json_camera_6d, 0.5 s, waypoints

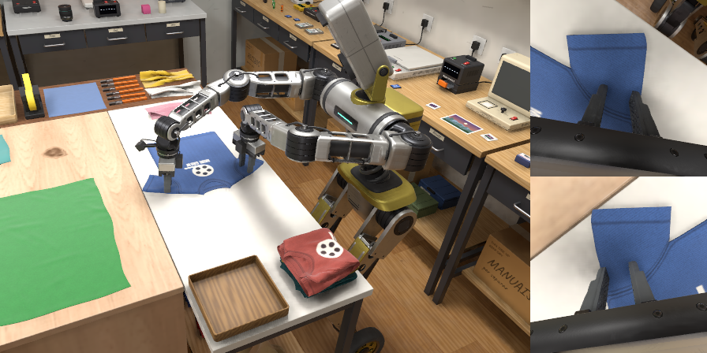R -310 28 1462, -12 81 58, -10 -59 80, 29. L -65 -36 1571, -12 76 63, 69 52 -50, 32. Base. Camera 1767, 5 -81 -58
{"right": {"position": [-0.310, 0.028, 1.462], "rotation": [-0.988, -0.038, -0.151, -0.100, -0.587, 0.803], "gripper": 0.029}, "left": {"position": [-0.065, -0.036, 1.571], "rotation": [0.718, -0.375, 0.586, 0.686, 0.525, -0.504], "gripper": 0.032}, "base": [0.000, 0.000, 0.000]}

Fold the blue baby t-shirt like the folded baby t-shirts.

{"right": {"position": [-0.302, 0.041, 1.451], "rotation": [-0.989, -0.025, -0.143, -0.101, -0.583, 0.806], "gripper": 0.032}, "left": {"position": [-0.059, -0.023, 1.560], "rotation": [0.718, -0.373, 0.588, 0.692, 0.469, -0.549], "gripper": 0.032}, "base": [0.000, 0.000, 0.000]}
